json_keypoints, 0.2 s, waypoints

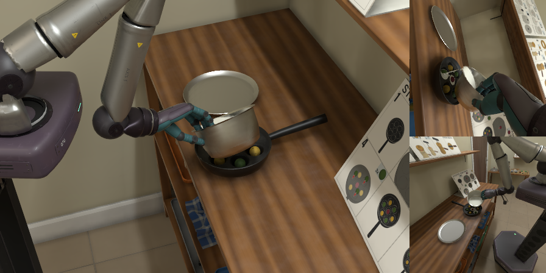R 396 187 131, 68 -3 -73, 40 85 33, 0, tips 16 41 124, 22 53 125, 4 54 125, -12 58 121, -27 69 109. Camera 619 -1037 1120, -14 77 -62, 99 12 -7
{"arm": {"points": [314.8, 190.6, 219.6, 392.2, 178.5, 128.1, 400.1, 195.6, 134.8], "thumb": [15.5, 40.8, 123.6], "index": [21.5, 53.4, 124.9], "middle": [3.9, 53.6, 124.8], "ring": [-12.0, 57.9, 121.5], "little": [-26.7, 69.1, 109.3]}}

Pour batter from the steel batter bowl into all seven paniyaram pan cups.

{"arm": {"points": [316.3, 184.8, 220.0, 394.9, 173.4, 129.5, 402.8, 190.5, 136.4], "thumb": [14.8, 72.3, 106.9], "index": [19.2, 33.7, 115.5], "middle": [4.1, 47.2, 121.1], "ring": [-11.8, 52.1, 119.2], "little": [-27.3, 64.9, 108.5]}}
